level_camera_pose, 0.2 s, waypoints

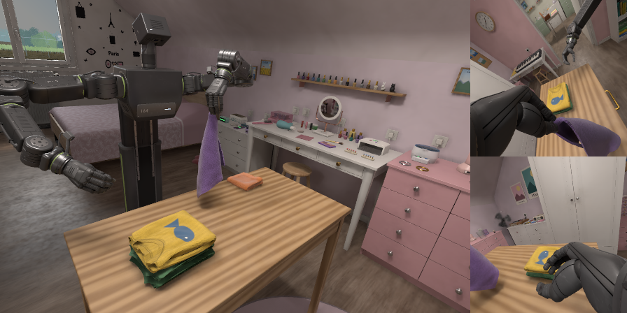R -361 385 687, 62 56 55, 66 0 -75, 24, tips 13 21 104, 17 57 105, 4 58 105, -11 58 102, -23 59 92. L -68 194 903, 2 100 5, 40 -5 92, 1, tips 10 -28 106, 15 -41 105, 3 -42 106, -11 -38 102, -23 -40 92. Base. Camera 1387, 3 37 93, 100 -8 0
R410596422562556555566500425024t500500500i500500500m500500500r500500500l500500500 L483549476502600505540495592001t500500500i500500500m500500500r500500500l500500500 B500500500

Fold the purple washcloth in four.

Rr500501500 L483549476502600505540495592000t505477491i501511496m501506497l500499500
